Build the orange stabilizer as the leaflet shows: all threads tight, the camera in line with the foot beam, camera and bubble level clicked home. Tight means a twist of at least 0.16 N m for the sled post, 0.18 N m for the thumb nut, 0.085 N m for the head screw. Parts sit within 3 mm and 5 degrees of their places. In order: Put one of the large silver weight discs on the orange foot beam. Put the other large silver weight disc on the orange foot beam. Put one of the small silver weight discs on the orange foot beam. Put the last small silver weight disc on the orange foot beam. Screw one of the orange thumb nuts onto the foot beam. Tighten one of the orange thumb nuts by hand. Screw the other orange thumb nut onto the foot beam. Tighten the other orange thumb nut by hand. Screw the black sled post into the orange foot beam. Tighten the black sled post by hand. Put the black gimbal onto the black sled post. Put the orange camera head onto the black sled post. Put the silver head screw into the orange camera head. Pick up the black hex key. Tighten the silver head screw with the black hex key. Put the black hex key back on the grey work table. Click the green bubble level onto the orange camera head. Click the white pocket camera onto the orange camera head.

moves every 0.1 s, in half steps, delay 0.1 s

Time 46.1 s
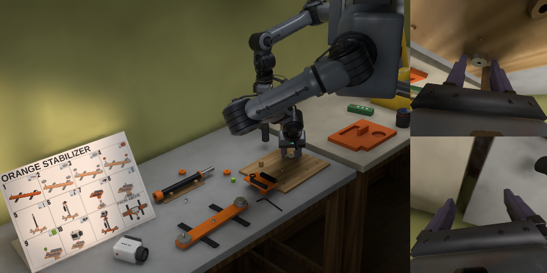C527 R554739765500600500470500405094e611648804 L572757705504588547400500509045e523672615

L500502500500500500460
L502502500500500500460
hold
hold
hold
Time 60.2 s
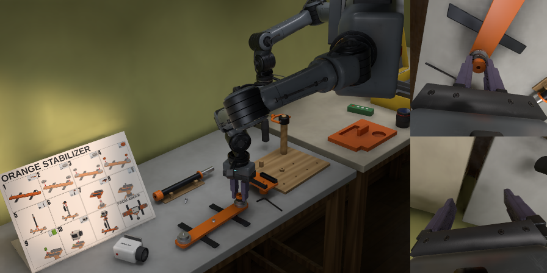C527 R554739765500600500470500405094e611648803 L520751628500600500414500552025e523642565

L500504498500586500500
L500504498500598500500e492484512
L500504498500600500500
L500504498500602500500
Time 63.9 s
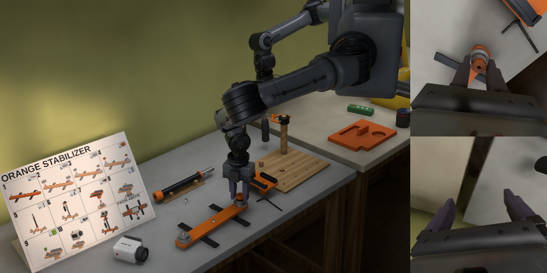C527 R554739765500600500470500405094e611648803 L520751628500600500598500479032e523642566

L500500500500394500500e505510493
L500500500500394500500
L498500500500394500500
L500500500500394500500
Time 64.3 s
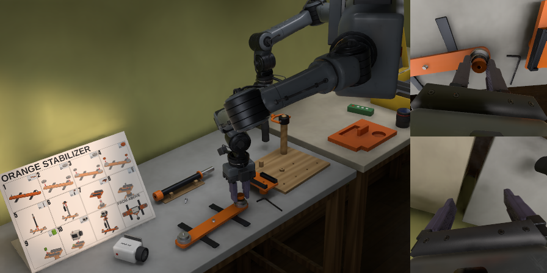C527 R554739765500600500470500405094e611648804 L520751628500600500582500557032e524645564

L500500500500394500500e504510499
L500500500500394500500
L500500500500394500500
L502502498500394500500
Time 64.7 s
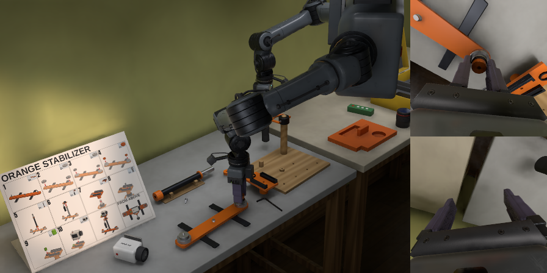C527 R554739765500600500470500405094e611648804 L520751628500600500514500599032e525647563

L500502500500394500500e504508497
L500500500500394500500
L500500500500394500500
L500500500500394500500
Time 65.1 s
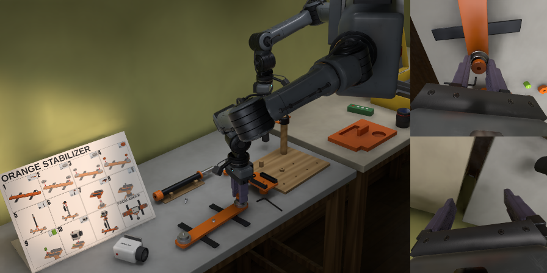C527 R554739765500600500470500405094e611648803 L520751628500600500437500577032e527650562

L500500500500394500500
L500500500500394500500e502506500
L500500500500394498500
L500500500500394498500
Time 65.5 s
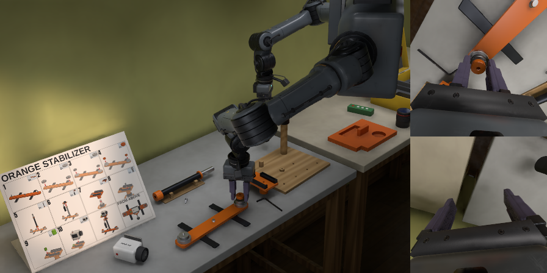C527 R554739765500600500470500405094e611648803 L520751628500600500400500506032e528652561

L500500500500394500500
L500500500500394500500
L500500500500394500500e502506500
L500500500500394500500
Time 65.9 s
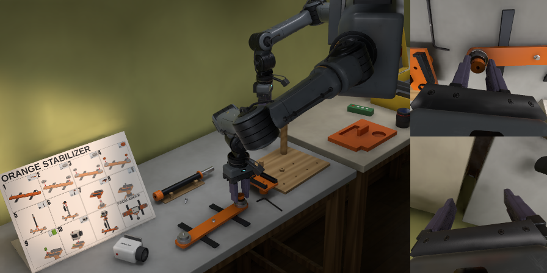C527 R554739765500600500470500405094e611648804 L520751627500600500435500424032e529654561

L500500502500402500500
L500500500500440500500
L500500500500480500500
hold
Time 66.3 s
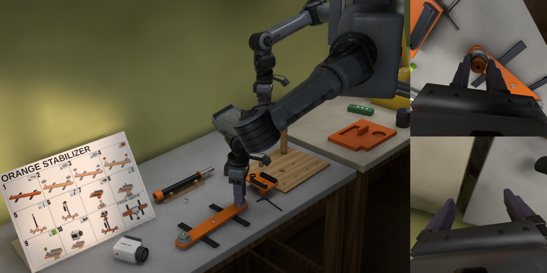C527 R554739765500600500470500405094e611648804 L520751628500600500477500403032e529656560

hold
L500500500500500500468
hold
L500500500
hold
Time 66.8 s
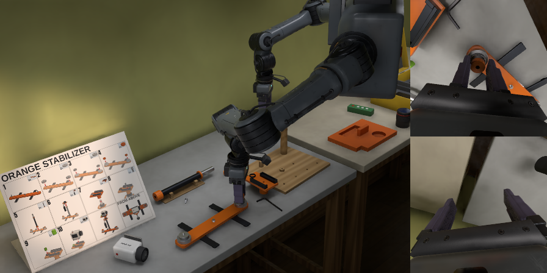C527 R554739765500600500470500405094e611648804 L520751628500600500478500403032e529656560

hold
hold
L500500500500508500500
L500500500500546500500
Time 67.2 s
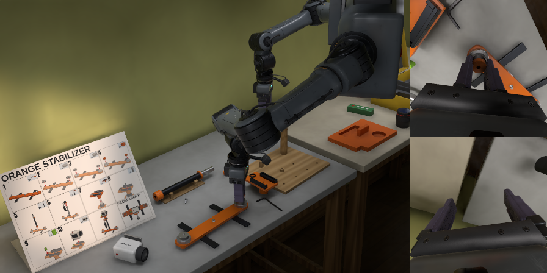C527 R554739765500600500470500405094e611648804 L520751628500600500475500403025e529656560

L500500500500584500500e494488503
L500500498500600500500
R500500500 L500500498500604500500
L500500498500604500500
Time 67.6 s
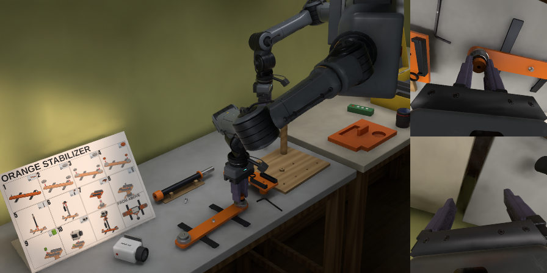C527 R554739765500600500470500405094e611648803 L520751628500600500417500444025e529654561

L500500498500604500500e493486505
L500500498500604500500
L498500498500604500500
L498500498500604500500
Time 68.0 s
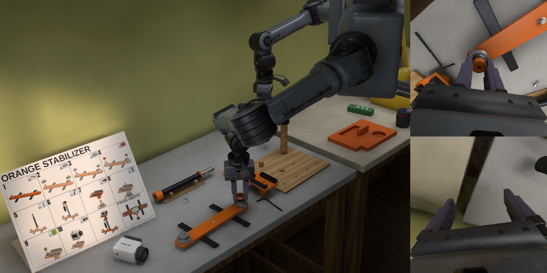C527 R554739765500600500470500405094e611648804 L520751628500600500405500530025e527652562

L498500498500604500500e493484503
L498500498500604502500
L498500498500604502500
L498500498500604500500
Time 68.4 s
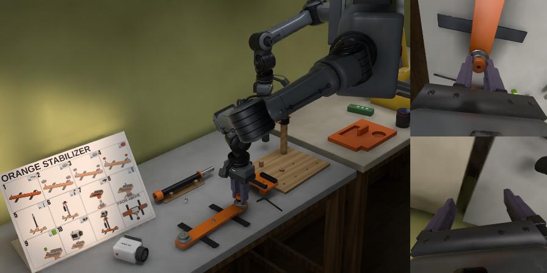C527 R554739765500600500470500405094e611648804 L520752628500600500447500585025e526649562

L498500498500604500500
L498500498500604502500e495488505
L498500498500604502500
L498500498500604500500
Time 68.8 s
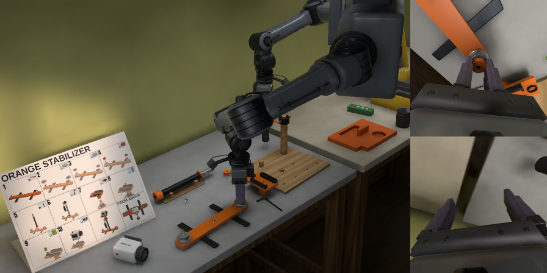C527 R554739765500600500470500405094e611648804 L520752628500600500525500597025e525647563

L498500500500606500500e492484510
L498500500500604500500
L498500500500604500500
L498500500500604500500
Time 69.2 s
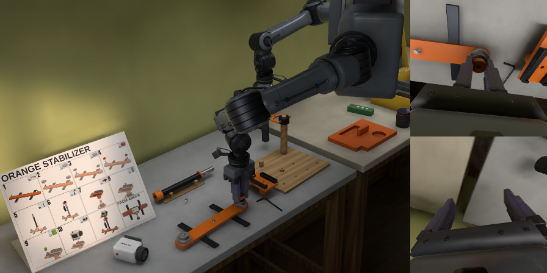C527 R554739765500600500470500405094e611648804 L520752628500600500587500549025e524644565

L498500500500604500500e493484507
L498500500500604500500
L498500500500604500500
L498500500500604500500
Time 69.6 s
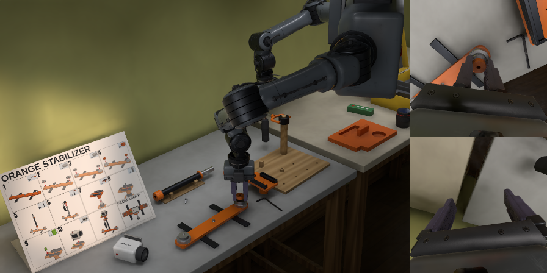C527 R554739765500600500470500405094e611648803 L520752628500600500592500461025e522641566

L500500500500606500500e492482512
L500500500500604500500
L500500500500596500500
L500500500500560500500
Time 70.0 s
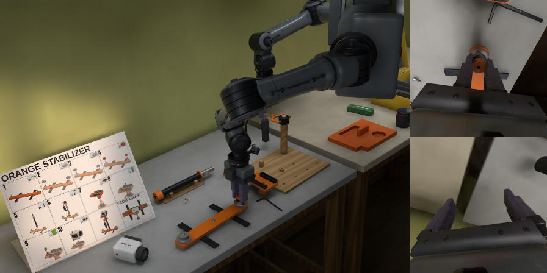C527 R554739765500600500470500405094e611648804 L520752628500600500547500412025e521637569

L500500500500520500500
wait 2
L500500500500500500510
L500500500500500500508
hold
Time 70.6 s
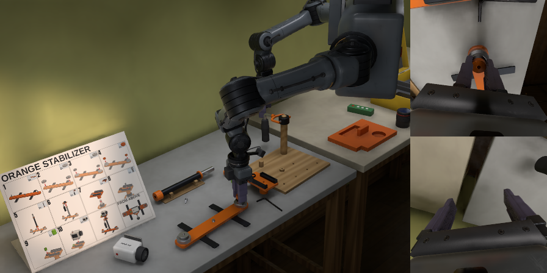C527 R554739765500600500470500405094e611648804 L520752628500600500539500408025e521637569

hold
hold
hold
L500500500500476500500
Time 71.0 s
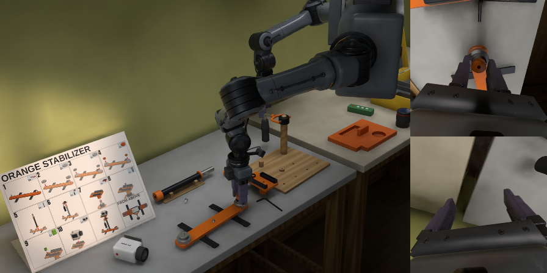C527 R554739765500600500470500405094e611648804 L520752628500600500539500408033e521637569

L500500500500432500500
L500500500500402500500
L502500500500394500500e505512493
L500500500500394500500
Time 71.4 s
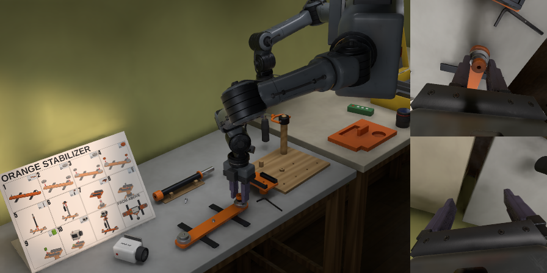C527 R554739765500600500470500405094e611648804 L520752628500600500587500451033e522640567

L500502500500396500500
L500500500500394500500
L500500498500394500500e506512491
L500500500500394500500
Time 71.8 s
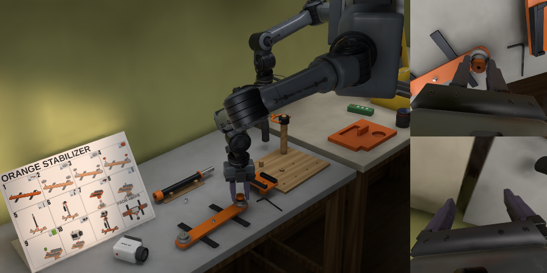C527 R554739765500600500470500405094e611648804 L520752628500600500595500530033e523643565

L500500500500394500500
L500500500500394500500e505510495
L500500500500394500500
L500500500500394500500
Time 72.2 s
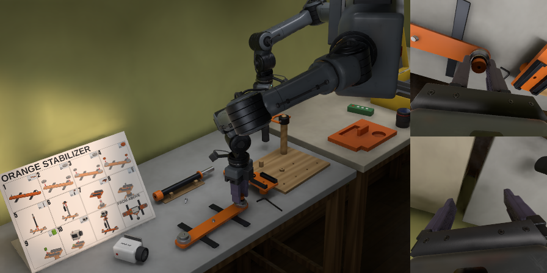C527 R554739765500600500470500405094e611648804 L520752628500600500543500590033e525646564

L500502500500394500500
L500500500500394500500e504508497
L500500500500394500500
L500500500500394500500
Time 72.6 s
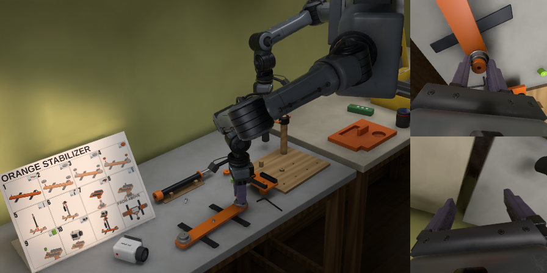C527 R554739765500600500470500405094e611648804 L520752628500600500463500593033e526649562

L500500500500394500500
L500500502500394500500e502506500
L500500500500394500500
L500500500500394500500
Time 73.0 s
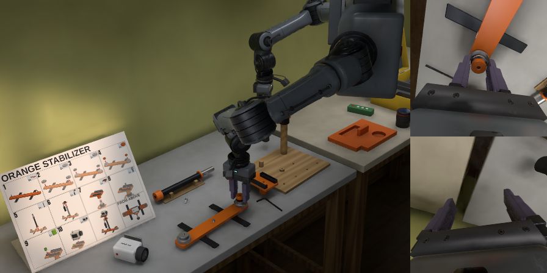C527 R554739765500600500470500405094e611648804 L520752628500600501407499536033e527651562

L500500498500394498500
L500500500500394500500
L500500500500394500500e502508502
L500500502500394500500
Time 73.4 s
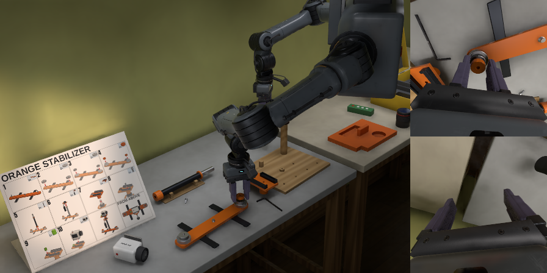C527 R554739765500600500470500405094e611648804 L520752628500600500410500456033e528653561

L500500500500394500500
L500500500500394500500
L500500500500394500500e504506497
L500500500500418500500
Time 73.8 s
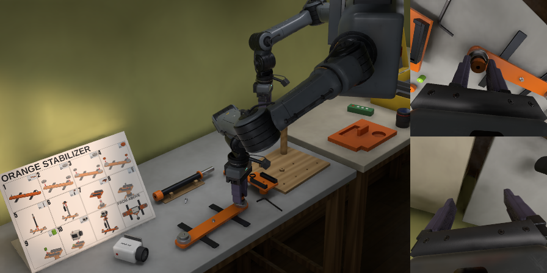C527 R554739765500600500470500405094e611648804 L520752628500600500471500404033e529656560

L500500500500462500500
hold
hold
L500500500500500500467
hold
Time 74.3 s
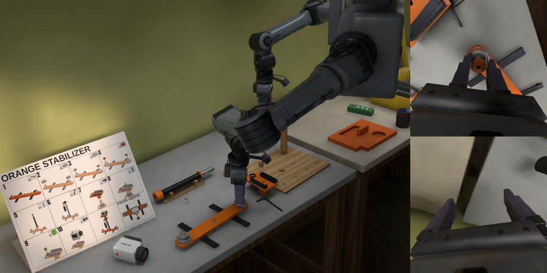C527 R554739765500600500470500405094e611648804 L520752628500600500488500401033e529656560

hold
hold
hold
hold
L500500500500508500500
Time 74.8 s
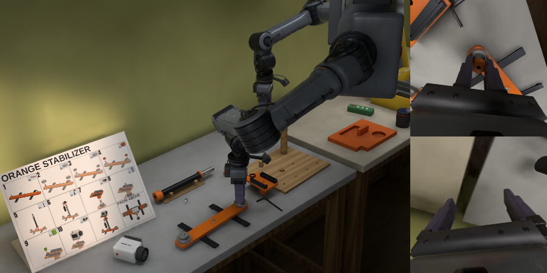C527 R554739765500600500470500405094e611648804 L520752628500600500488500401025e529656560

L500500500500546500500
L500500500500586500500
L500500500500604500500
L500500500500606500500e493486503
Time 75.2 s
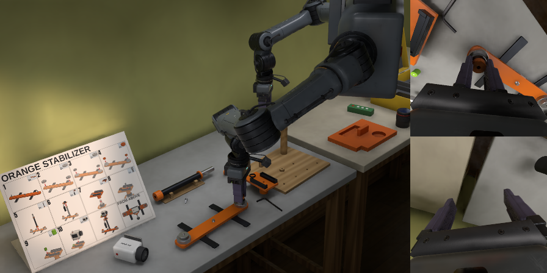C527 R554739765500600500470500405094e611648804 L520752628500600500446500416025e529655560

L500500498500606500500
L500500498500606500500
L500500498500606500500
L500500498500606500500e493484505
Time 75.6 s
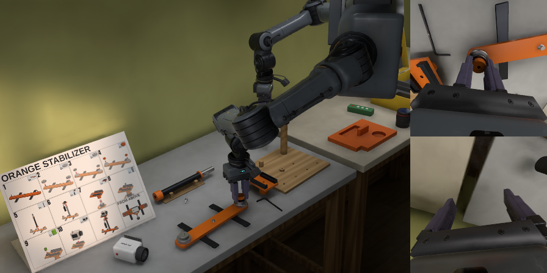C527 R554739765500600500470500405094e611648804 L520752628500600500402500483025e528653561

L500500498498606500500
L498500498498606500500
L498500498500606500500
L498500498500606500500
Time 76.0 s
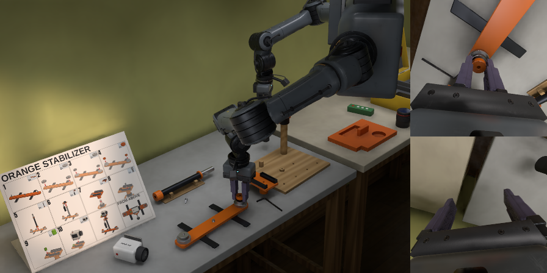C527 R554739765500600500470500405094e611648804 L520752628500600500420500560025e527650562

L498500498500606500500e493488507
L498500498500606500500
L498500498500606502500
L498500500500606502500e493486507
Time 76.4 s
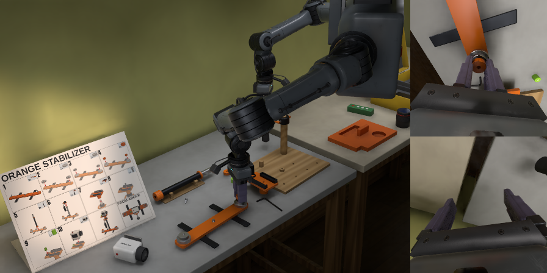C527 R554739765500600500470500405094e611648804 L520752628500600500490500599025e526648563

L498500500500606500500
L498500500500606500500
L498500500500608500500
L498500500500606500500e492484510
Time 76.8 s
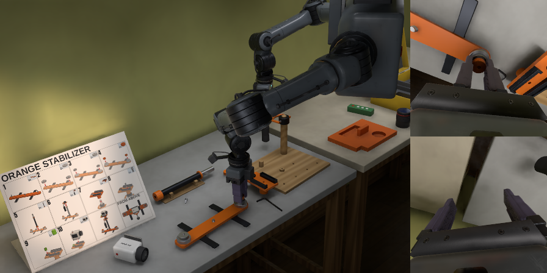C527 R554739765500600500470500405094e611648803 L520752628500600500566500575025e524645564

L498500500500606500500
L498500500500606500500
L498500500500606500500
L498500500500606500500e492484512
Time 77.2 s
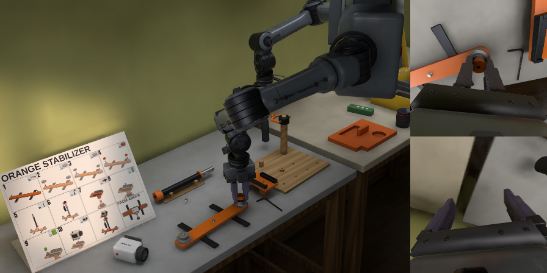C527 R554739765500600500470500405094e611648803 L520752628500600500600500492025e523642566

L498500500500606500500
L498500500500606500500
L500500500500606500500
L500500500500598500500e494484509
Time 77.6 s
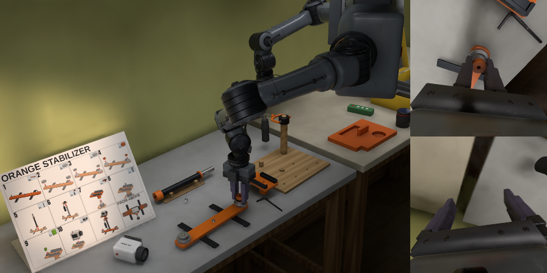C527 R554739765500600500470500405094e611648804 L520752628500600500570500429025e521639568

L500500500500562500500
hold
hold
L500500500500500500500
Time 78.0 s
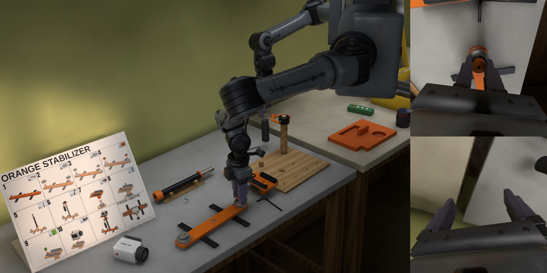C527 R554739765500600500470500405094e611648804 L520752628500600500539500408025e521637569

L500500500500500500510
L500500500500500500508
hold
hold
L500500500500492500500
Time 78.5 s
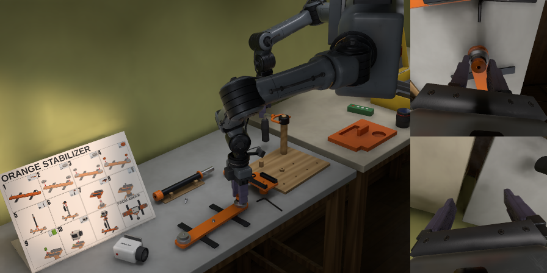C527 R554739765500600500470500405094e611648804 L520752628500600500539500408033e521637569

L500500500500454500500
L500500500500414500500
L500500500500398500500e504510491
L500500500500396500500
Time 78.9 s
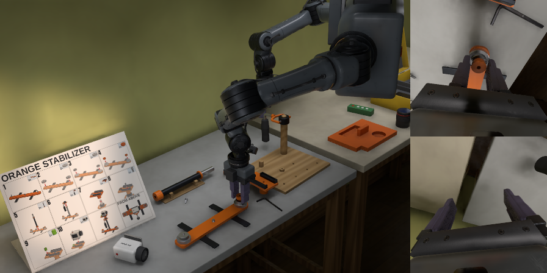C527 R554739765500600500470500405094e611648804 L520752628500600500581500442033e522639568

L500500500500394500500
L500500500500394500500
L500500500500394500500
L500500498500394500500e506510491
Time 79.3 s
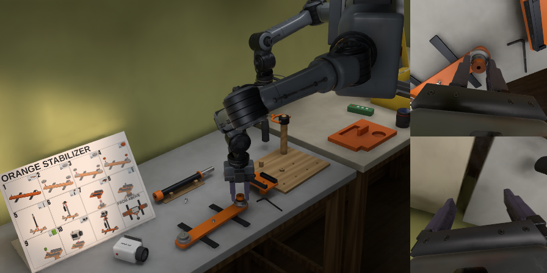C527 R554739765500600500470500405094e611648804 L520752628500600500598500520033e523643565

L500502500500394502500
L500500502500394502500
L500500500500394500500
L498500500500394500500e504510497
